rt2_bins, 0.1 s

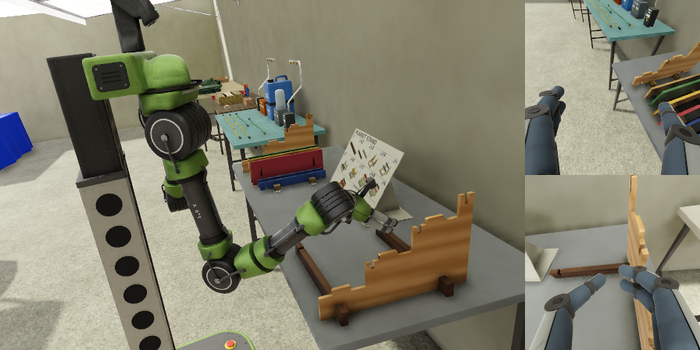R 540 -373 210, 81 -7 -58, -11 -99 -4, 17, tips 0 -18 146, 12 17 146, -12 16 146. L 279 648 272, 43 69 -58, 85 -53 0, 126, tips 0 75 145, 12 -74 147, -12 -74 147. Base. Camera -19 -1067 692, 30 89 -35, 93 -36 -12

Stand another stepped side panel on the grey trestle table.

0 131 147 129 129 130 129 220 128 128 128 128 128 128 128 128 128 128 128 128 128 128 128 0 128 128 128 128 128 128 128 128 128 128 128 128
